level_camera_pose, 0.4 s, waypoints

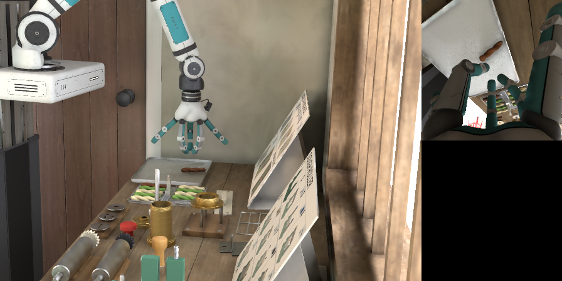R -51 516 2014, 0 100 -1, 5 -1 -100, 24, tips 0 -21 147, 111 -36 131, 11 16 147, -12 16 147, -113 -36 129. Base. Camera 1423, 1 24 97, 100 -2 0
R487629754500600499505499400024t500500500i500500500m500500500r500500500l500500500 B500500500

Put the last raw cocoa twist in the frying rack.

R488636764500600500512500401024i502499497
